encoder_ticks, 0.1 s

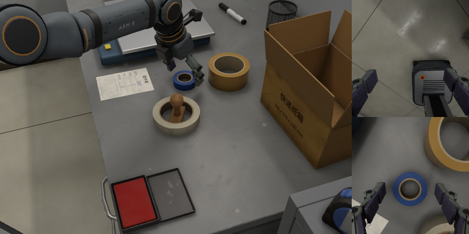R joints 37 23 42 19 -64 -3, 625 -453 34, 29 -7 -95, -26 -97 0, 84. L joints 21 0 78 0 -100 0, 532 216 58, 0 0 -100, 0 -100 0, 106. Torso joints 737. Camera -66 -805 641, 62 35 -70, 46 -89 -3
2470,2310,2522,2268,1319,2019,84,2292,2048,2938,2047,916,2048,106,737

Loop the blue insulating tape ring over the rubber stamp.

2477,2306,2498,2266,1335,2014,44,2291,2048,2939,2047,915,2048,106,737
